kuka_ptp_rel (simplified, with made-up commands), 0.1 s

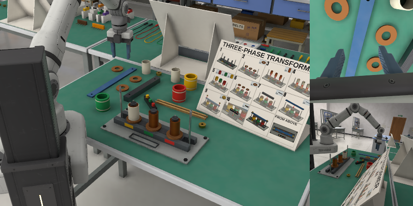R joints 30 44 83 0 53 -4, 597 -311 917, -1 0 -100, -44 -90 0, 60. Torso joints 505. Base. Camera -971 -178 1620, 84 -16 -52, -18 -98 0

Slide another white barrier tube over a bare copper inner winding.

PTP_REL {A1 1.42, A2 3.32, A3 -5.86, A4 0.16, A5 2.61, A6 -0.05}
